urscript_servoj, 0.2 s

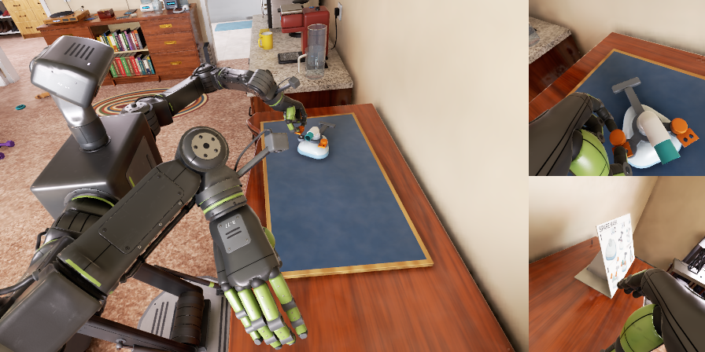R joints 149 59 -119 117 -107 115 -57, 424 -389 1217, 35 -14 -93, 15 -97 20, 96, tips 15 -12 123, 21 106 124, 4 106 125, -13 107 122, -28 104 102. L joints 90 59 -78 111 60 -90 113, 532 277 1043, 24 -34 -91, -58 -80 15, 12, tips 18 -28 107, 17 -65 108, 6 -45 64, -10 -42 57, -21 -41 52. Torso joints 411. Base. Camera 422 -602 1619, -2 75 -66, 100 -4 -9
servoj([2.6010, 1.0368, -2.0725, 2.0425, -1.8603, 2.0137, -1.0028]) # right
rq_move(0) # right
set_thumb([0.015, -0.012, 0.123]) # right
set_index([0.021, 0.106, 0.124]) # right
set_middle([0.004, 0.106, 0.125]) # right
set_ring([-0.013, 0.107, 0.122]) # right
set_little([-0.028, 0.104, 0.102]) # right
servoj([1.5701, 1.0272, -1.3628, 1.9320, 1.0546, -1.5724, 1.9639]) # left
rq_move(223) # left
set_thumb([0.018, -0.028, 0.107]) # left
set_index([0.017, -0.065, 0.108]) # left
set_middle([0.006, -0.045, 0.064]) # left
set_ring([-0.010, -0.042, 0.057]) # left
set_little([-0.021, -0.041, 0.052]) # left
set_torso([0.411])
set_base([0.000, 0.000, 0.0000])

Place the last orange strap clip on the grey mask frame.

servoj([1.5718, 1.0149, -1.3629, 1.9423, 1.0411, -1.5827, 1.9813]) # left
rq_move(255) # left
set_thumb([0.017, -0.030, 0.106]) # left
set_index([0.018, -0.060, 0.107]) # left
set_middle([0.006, -0.044, 0.065]) # left
set_ring([-0.010, -0.042, 0.058]) # left
set_little([-0.021, -0.041, 0.053]) # left
set_base([0.000, 0.000, -0.0003])
